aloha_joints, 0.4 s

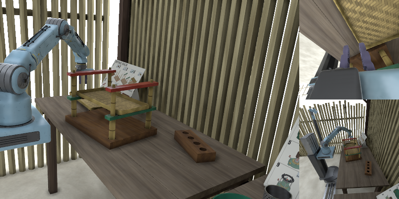R joints -43 58 2 65 -21 68 -44, 529 461 902, 0 0 -100, 95 -33 0, 23. Torso joints 538. Base. Camera -94 -1151 1308, 56 78 -28, 82 -57 8
[-0.756, 1.004, 0.042, 1.131, -0.364, 1.182, -0.763, 0.32, 0.538, 0.000, 0.000, 0.000]

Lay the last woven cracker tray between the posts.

[-0.772, 1.171, 0.102, 0.976, -0.425, 1.169, -0.962, 0.32, 0.538, 0.000, 0.000, 0.000]
